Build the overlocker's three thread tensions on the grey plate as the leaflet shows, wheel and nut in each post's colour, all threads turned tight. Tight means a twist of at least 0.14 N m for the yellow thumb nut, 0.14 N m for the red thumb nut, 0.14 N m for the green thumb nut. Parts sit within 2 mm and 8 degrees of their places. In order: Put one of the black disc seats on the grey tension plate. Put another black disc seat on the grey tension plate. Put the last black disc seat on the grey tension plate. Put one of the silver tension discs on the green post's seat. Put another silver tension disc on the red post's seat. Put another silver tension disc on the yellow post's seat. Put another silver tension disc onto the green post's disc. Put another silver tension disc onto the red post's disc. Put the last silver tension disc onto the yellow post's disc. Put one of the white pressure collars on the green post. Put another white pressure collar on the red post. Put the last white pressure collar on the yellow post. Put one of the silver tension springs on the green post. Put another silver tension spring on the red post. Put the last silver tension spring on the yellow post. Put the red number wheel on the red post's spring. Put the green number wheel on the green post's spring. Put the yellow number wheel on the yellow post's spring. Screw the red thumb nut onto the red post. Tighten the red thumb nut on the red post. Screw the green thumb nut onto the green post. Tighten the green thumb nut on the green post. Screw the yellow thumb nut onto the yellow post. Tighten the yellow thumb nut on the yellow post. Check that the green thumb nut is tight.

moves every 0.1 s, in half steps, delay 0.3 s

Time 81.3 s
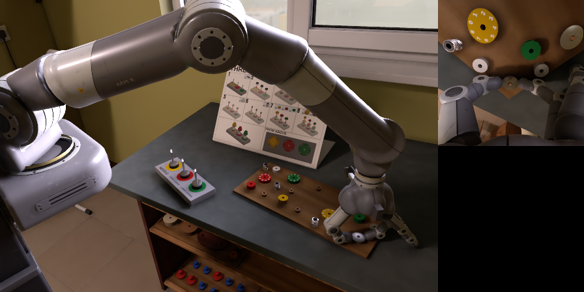C532 R573663390500600500600500504028t500472658i530614665m500523660r470617664e497531379

R500488500t500502499i500499501m500497499r500498501
R498482501
R484468509500498500500
R464456522500494500500e480446497
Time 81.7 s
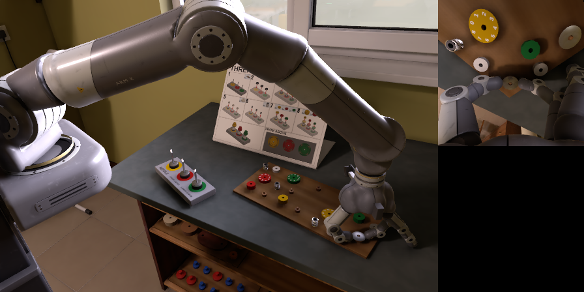C532 R573661390500600500600500504028t500472658i530611667m500523660r470613666e497530379

R433462543500490500500
R407474560501486502500
R395482570501486502500
R393484571498486501500
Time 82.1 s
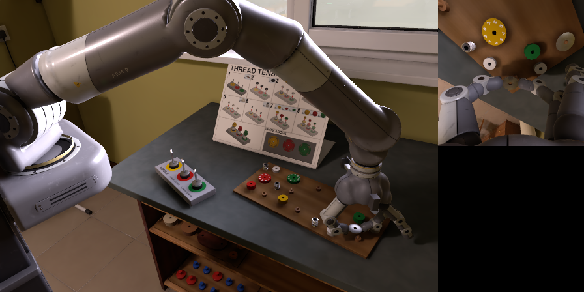C532 R569655393500600500600500507028t500472658i530611668m500523660r470611667e494523378

R392484569498486501500
R393484568501484502500
R395484567501484502500e464452532
R393484568500486503500e464456535
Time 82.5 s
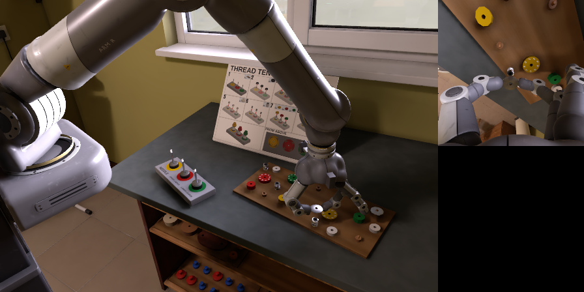C532 R548650407501600500599499517028t500472658i530611668m500523660r470611667e486507384

R393484571500486503500
R395484570500486503500
R395484567500486503500
R393484568501484502500
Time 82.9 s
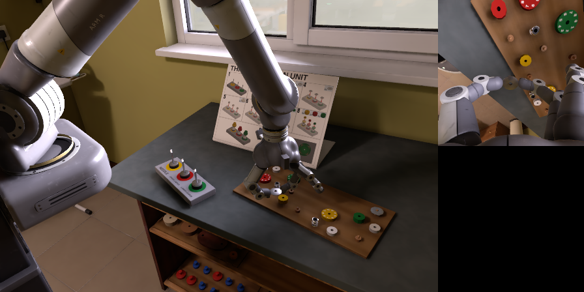C532 R524647422501600500596499528028t500472658i530611668m500523660r470611667e478495393

R395484570500484500500
R395484570498486501500
R393484568500486503500
R393484568501486502500
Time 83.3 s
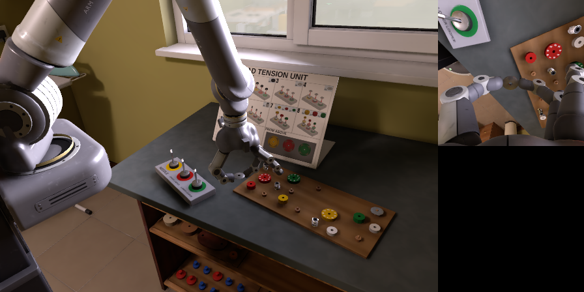C532 R501643438501600500592499539028t500472658i530610668m500523660r470611667e468487404

R395484567501486502500e455484539
R399488566501486502500e459490539
R426508548501488502500e476502541
R456526528500490500500e493516540
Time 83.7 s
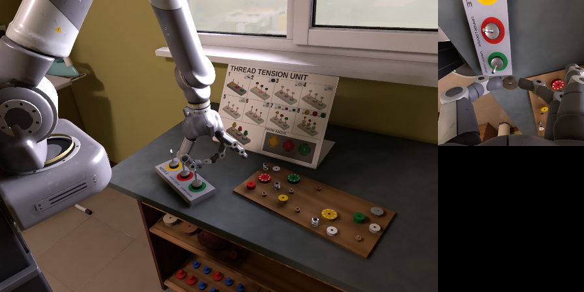C532 R478640453501600500587500549028t500472658i530610668m500523660r470611667e456481417

R480522513e504514525
Re505506506
R499500498501500502500
hold
